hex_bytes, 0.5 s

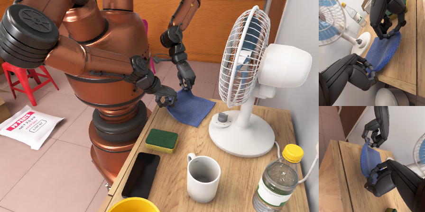R 2 510 622, 0 100 -1, 97 0 22, 0, tips 15 31 90, 17 45 91, 5 37 52, -8 36 47. L 77 505 723, 0 100 0, -55 0 83, 0, tips 14 -32 90, 16 -45 92, 5 -37 52, -8 -36 47. Camera 543, -4 63 78, 100 6 0

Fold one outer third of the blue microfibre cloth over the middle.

685617892801804783FFF800800800800800800800800800800800800B0E8EE8B780D80055EFFF800800800800800800800800800800800800
